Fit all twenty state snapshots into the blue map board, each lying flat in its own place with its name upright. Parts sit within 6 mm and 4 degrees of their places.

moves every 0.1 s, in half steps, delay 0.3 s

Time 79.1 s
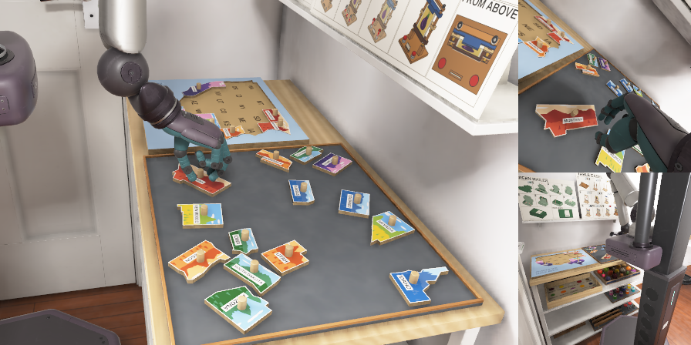C530 R483615441506600502595494530020t515529624i524564625m506565625r490540566l478539560e454482452

R502508462
R503508474
R499506486
R500502494
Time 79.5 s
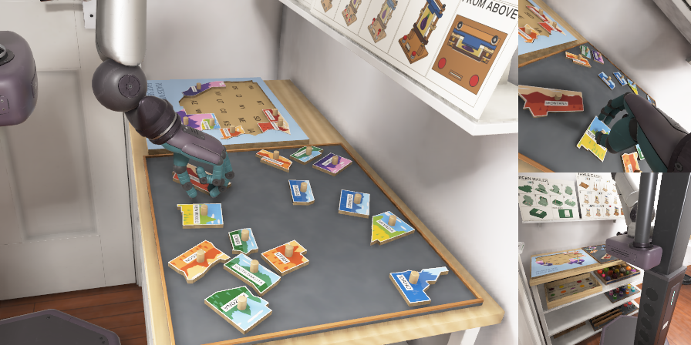C530 R484616431505600502595494531020t515529624i524564625m506565625r490540566l478539560e457484446

hold
hold
hold
hold
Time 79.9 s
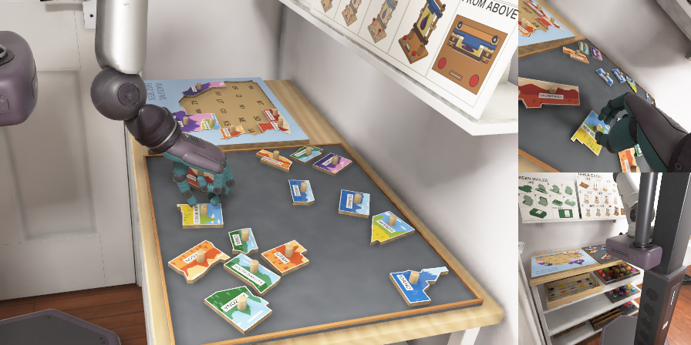C530 R485617428505600502595494531020t515529624i524564625m506565625r490540566l478539560e458485444

hold
R498500502
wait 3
R498510498t500504500i500495500m500496500
R498520498
R498524498t500504500i500495500m500495500
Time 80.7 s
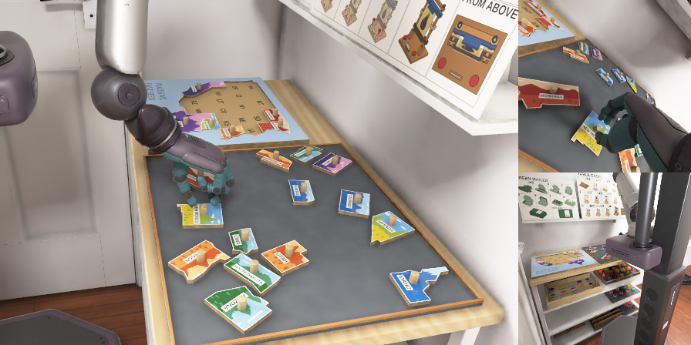C530 R485617428505600502595494531020t515529624i524564625m506565625r490540566l478539560e458485445

R500520500t500504500i500495500m500495500
R498512500t500504500i500495500m500495500
Rt500504500i500494500m500495500
Rt500499500i500494500m499500500
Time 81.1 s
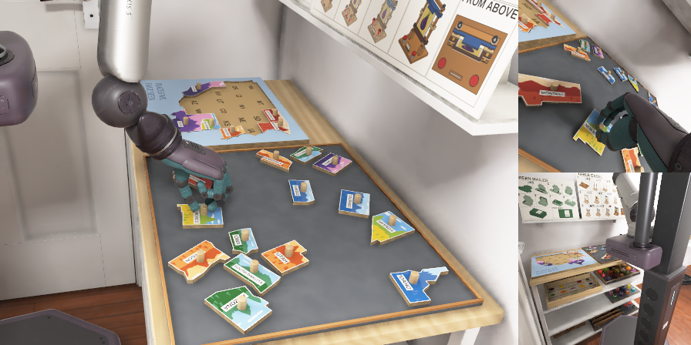C530 R485621428505600502595495531009t515534624i524558626m506559625r490540566l478539560e461488444

Rt500504499i499498499m500499499
Rt501509497i498498498m500497498r500500498l501501498
R498498500t501508497i499499498r500500497
R498486500t501507498r500500497l501500497
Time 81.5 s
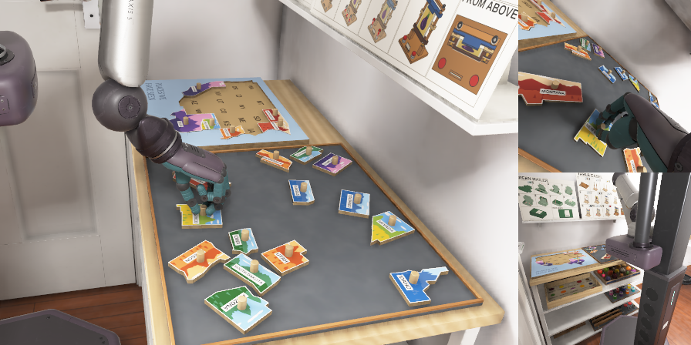C530 R485621428505600502595494531006t515534625i525554626m506557625r490540566l478539560e461489444

R498474500i499496499r500500497l500500497
R498464504r500500497
R496462510r500500497l500500498
R495468526r500500497l501501498
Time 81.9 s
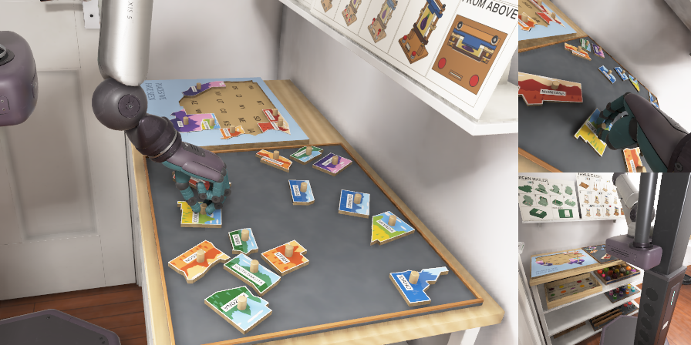C530 R485620428505600502595495531004t515537624i524555625m506557625r490540562l479539556e460487444

R492476546500498500500l501501498
R490488575r500501498l500501498
R489494597500496500500e473486569
R484498617500494500500m500496498r499501498l500501499e470490584
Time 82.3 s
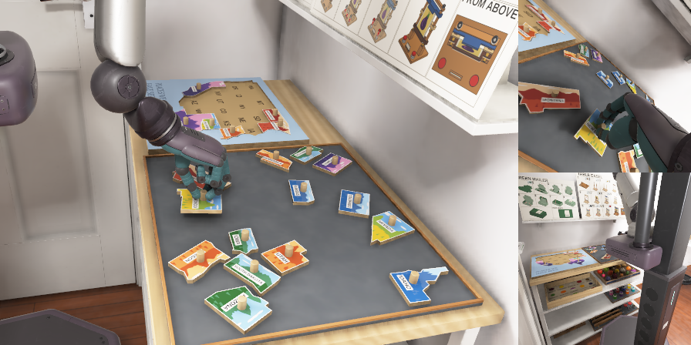C530 R484614432505600502595494531004t515536624i524555626m506557625r490540559l479540554e455481447

R482498627t500507497i499496498l500501499
R481498633500496500500r500501499l500501499
R483500633500496500500t500508498
R483500633500494500500
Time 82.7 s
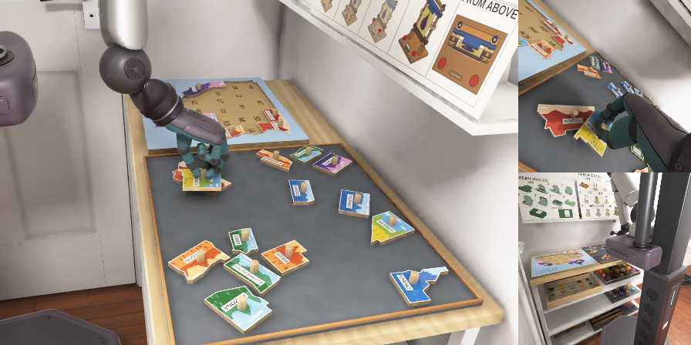C530 R482614451505600502594495534004t515536624i523555626m507556625r490541557l478541552e449479460

R483498633r500501499
R483498633500494500500
R483498633t501509497
R483498633500494500500e430506578
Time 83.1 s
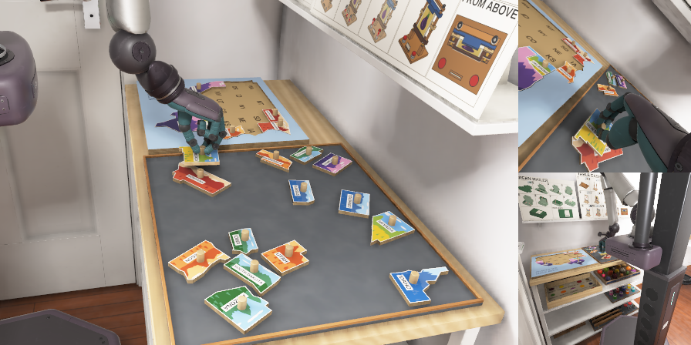C530 R479614475505600501593495537004t515536624i523555625m507556625r490542556l478542551e440478475

R483498633
R483498633502496500500
R482500631502496500500
R484500625
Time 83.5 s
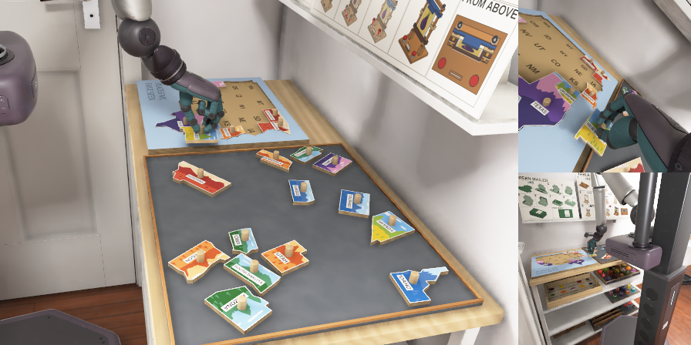C530 R476614499505600501592495540004t515537624i524555625m507557625r490543556l478542551e428479489

R484498617500494498500
R487496605
R487498593500496500500
R490500581
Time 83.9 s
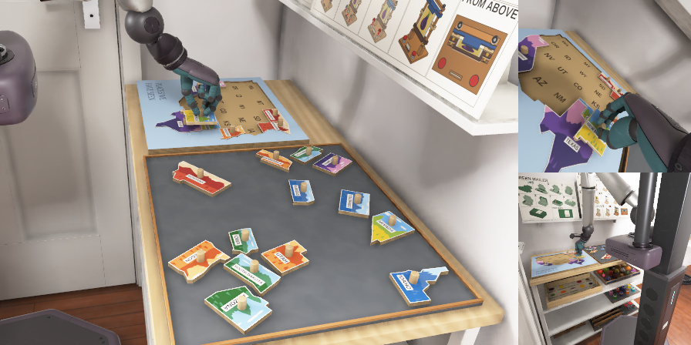C530 R474614521505600502591495541004t515537624i524555625m507557625r490543556l478542551e416482499

R491502571502498500500
R491506559
R492510546
R496514534500498500500
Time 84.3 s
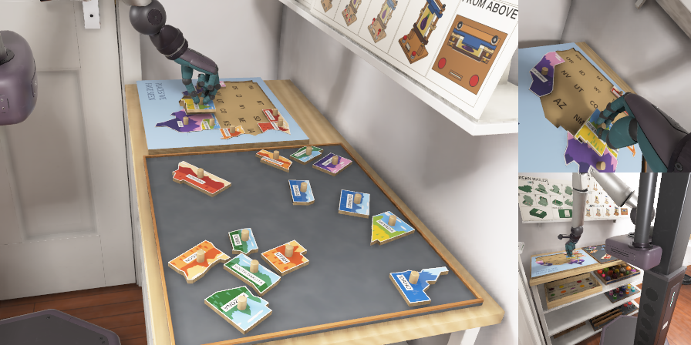C530 R472614537504600502590495543004t515537624i524555625m507557625r490543556l478542551e407486506

R497516522
R499514512
R498508504
hold
